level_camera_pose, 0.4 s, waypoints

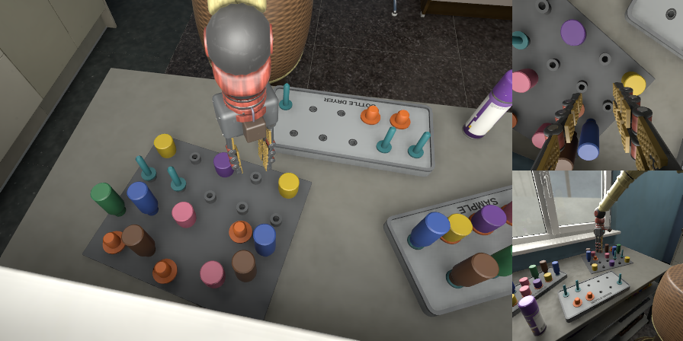R -32 544 342, 0 100 0, 94 0 35, 43. Base. Camera 711, -4 86 51, 100 4 0
R492636336500600500594500535043 B500500500

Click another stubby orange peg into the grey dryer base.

R484641312500600499591501542043
